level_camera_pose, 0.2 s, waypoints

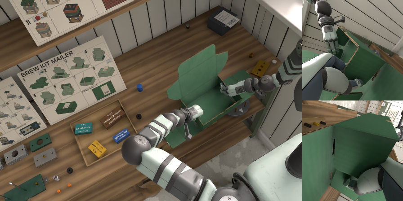R 208 1137 723, -46 55 69, -84 -1 -55, 0, tips 12 34 103, 18 45 105, 4 46 105, -11 45 104. L 58 1139 574, -4 97 24, -84 10 -53, 0, tips 12 -31 104, 16 -42 105, 4 -44 105, -11 -38 103. Base. Camera 2030, -11 85 51, 99 13 0
R552784431454555569416499445000t500500500i500500500m500500500r500500500 L515785393496597524416510447000t500500500i500500500m500500500r500500500 B500500500

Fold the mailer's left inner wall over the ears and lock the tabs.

R552786431454554570416499445000t500513495i499490495m499500500r500497499 Lt500501500i500499500m500499500
